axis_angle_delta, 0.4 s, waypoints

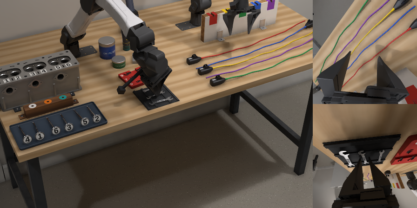R 485 -138 797, -6 50 -86, -99 -13 0, 21. L 379 296 888, 37 -5 -93, -78 -56 -28, 75. Camera 1861 -851 1883, -72 37 -59, 46 89 0

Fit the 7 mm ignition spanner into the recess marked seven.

right position: 0.0 0.0 -0.1; gripper: 0.6
